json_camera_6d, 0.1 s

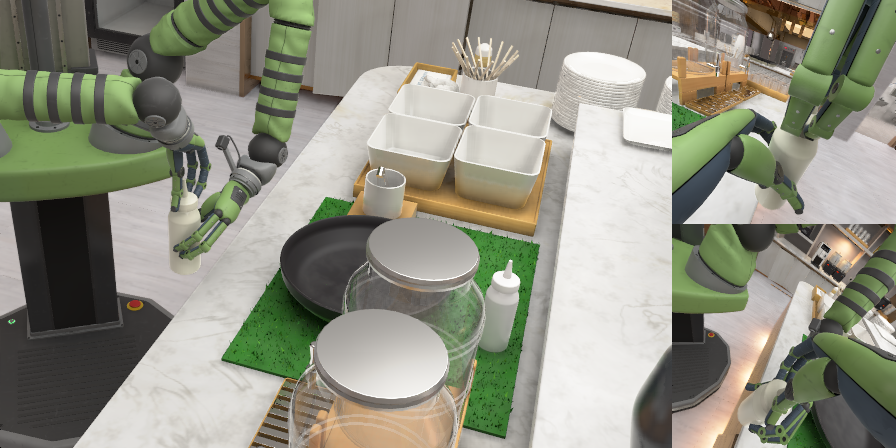R -280 -50 1507, -9 86 50, 37 -43 82, 44, tips 16 10 146, 24 69 144, 6 69 144. L -296 30 1563, -79 61 10, -24 -46 85, 60, tips 14 -3 147, 22 -76 144, 6 -79 145. Camera 1013, 7 -84 -54
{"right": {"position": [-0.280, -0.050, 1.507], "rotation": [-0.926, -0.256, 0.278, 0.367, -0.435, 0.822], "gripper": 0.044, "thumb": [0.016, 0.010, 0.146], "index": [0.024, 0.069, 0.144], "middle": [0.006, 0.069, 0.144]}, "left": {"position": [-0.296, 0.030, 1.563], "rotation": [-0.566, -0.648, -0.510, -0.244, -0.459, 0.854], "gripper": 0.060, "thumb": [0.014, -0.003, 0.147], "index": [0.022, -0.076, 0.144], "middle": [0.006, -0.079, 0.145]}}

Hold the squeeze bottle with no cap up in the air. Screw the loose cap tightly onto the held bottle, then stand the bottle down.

{"right": {"position": [-0.281, -0.049, 1.508], "rotation": [-0.550, -0.478, 0.685, 0.829, -0.210, 0.518], "gripper": 0.029, "thumb": [0.020, 0.048, 0.146], "index": [0.020, 0.043, 0.134], "middle": [0.006, 0.055, 0.139]}, "left": {"position": [-0.295, 0.028, 1.563], "rotation": [-0.567, -0.648, -0.508, -0.245, -0.456, 0.856], "gripper": 0.045, "thumb": [0.016, -0.024, 0.149], "index": [0.020, -0.052, 0.138], "middle": [0.006, -0.066, 0.141]}}
